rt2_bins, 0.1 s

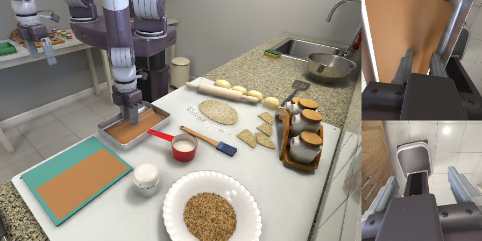R 325 -132 152, 0 0 -100, 0 -100 0, 94. L 321 276 21, 0 -1 -100, -19 -98 1, 34. Base. Camera 749 699 458, -71 -37 -60, -49 87 4

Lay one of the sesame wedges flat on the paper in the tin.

0 128 128 128 128 128 128 0 128 129 138 128 128 134 164 128 128 128
